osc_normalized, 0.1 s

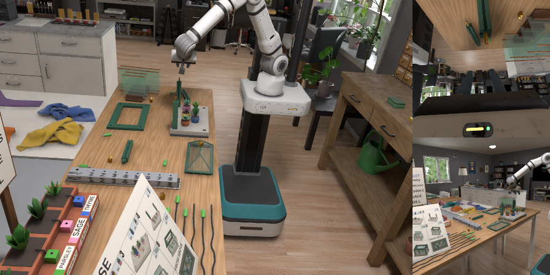R 167 -465 232, -77 -4 -64, 5 -100 1, 36. Base. Camera 1712 -427 733, -86 6 -50, 2 100 8

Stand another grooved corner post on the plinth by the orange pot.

[-0.110, 0.033, -0.031, 0.003, -0.019, 0.044, 0.34, 0.000, 0.000, 0.000]
